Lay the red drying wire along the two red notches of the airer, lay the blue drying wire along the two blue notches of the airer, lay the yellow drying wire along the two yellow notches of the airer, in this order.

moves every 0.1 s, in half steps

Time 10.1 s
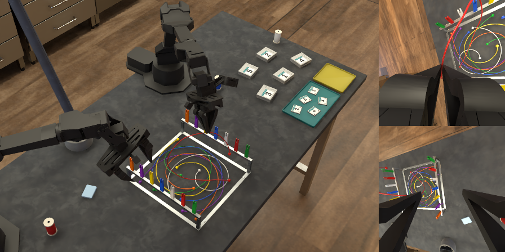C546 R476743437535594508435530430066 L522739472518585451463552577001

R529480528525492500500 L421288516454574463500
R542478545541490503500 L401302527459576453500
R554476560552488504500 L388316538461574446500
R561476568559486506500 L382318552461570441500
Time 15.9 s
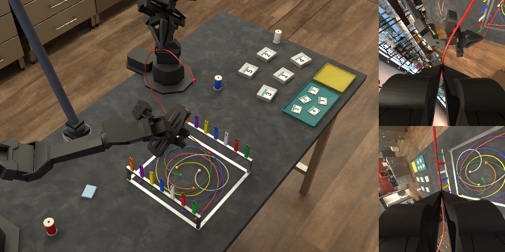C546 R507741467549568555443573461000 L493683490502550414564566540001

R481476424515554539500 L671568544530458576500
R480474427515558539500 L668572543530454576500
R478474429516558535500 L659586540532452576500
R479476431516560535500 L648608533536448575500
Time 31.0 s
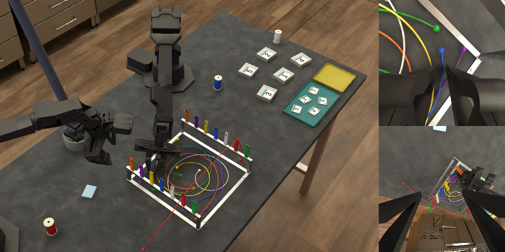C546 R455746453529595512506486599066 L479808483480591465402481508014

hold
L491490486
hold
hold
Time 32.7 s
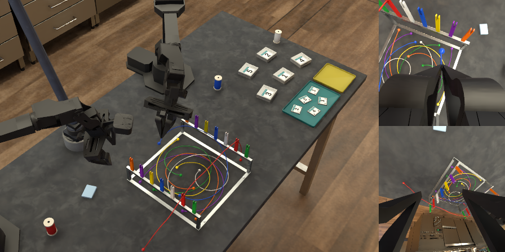C546 R455746453529595512506486599066 L490766490482589459409501542001

L633368449466532475500
L628370434467526477500
L611366433468516479500
L589350445466510482500
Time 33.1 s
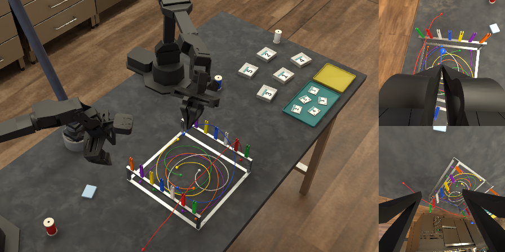C546 R455746453529595512506486599066 L509751484485585450418517554001

L555322469461506484500
L520300496457508485500
L474298523460518482500
L436300549462532475500
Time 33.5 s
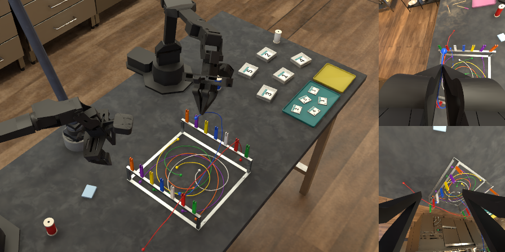C546 R455746453529595512506486599066 L517727479489576436423534554001

L407312569466550461500
R501478508504500492500 L383336579469564451500
R524470547513500483500 L372366585472574442500
R553460588522500471500 L367386587471578440500
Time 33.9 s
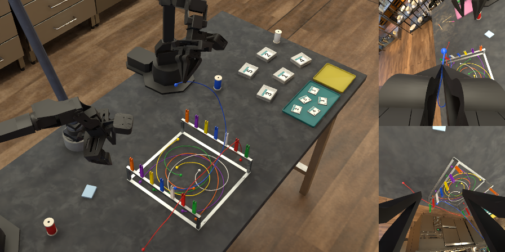C546 R455746453530595512506486599066 L505707486486571431448554566001

R575456623528498463500 L363392588466580437500
R582458637529498461500 L362390591462580437500
R584456638530498458500 L362392593458580438500
R585454634530500458500 L366398591458576438500
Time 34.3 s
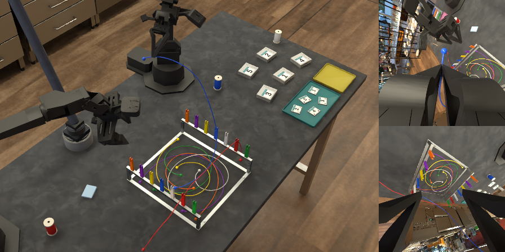C546 R467743473546585525502470596066 L481693499477567429509574567000

R584450632530500458500 L379404585458568444500
R580450625529498461500 L395414575463556453500
R558456597523498469500 L429432558471538470500
R535462560 L461448541480522484500
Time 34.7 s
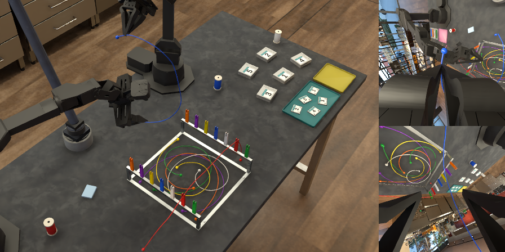C546 R479740492560571536496458590066 L463684509470563428550575544000

hold
hold
R506468504
hold
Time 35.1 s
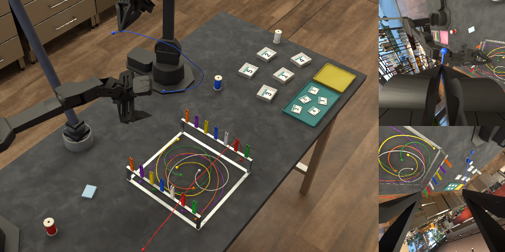C546 R481739495562569538494456590066 L461682510469562428553574541000

hold
hold
hold
hold
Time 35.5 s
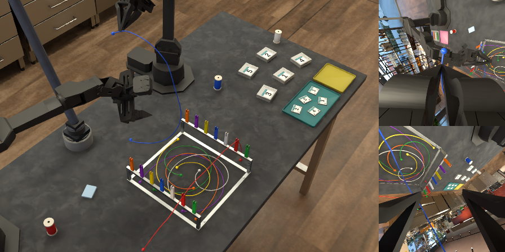C546 R481739495562569538494456590066 L461682510469562428553574541000

hold
hold
hold
hold
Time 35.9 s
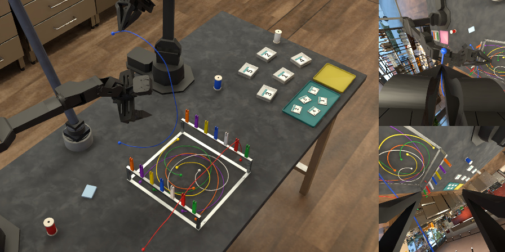C546 R481738495562569538494456590066 L461682510469562428553574541000

hold
hold
hold
hold
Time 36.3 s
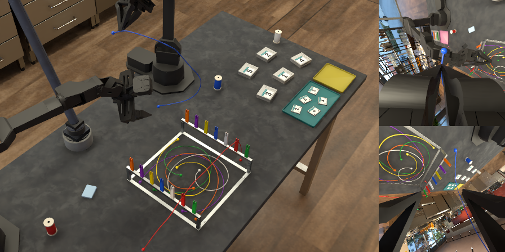C546 R481738495562569538494456590066 L461682510469562428553574541000

hold
hold
hold
hold
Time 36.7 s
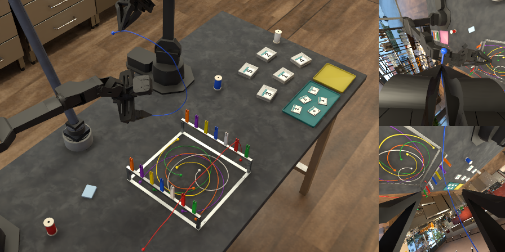C546 R481738495562569538494456589066 L461682510469562428553574541000

hold
hold
hold
hold
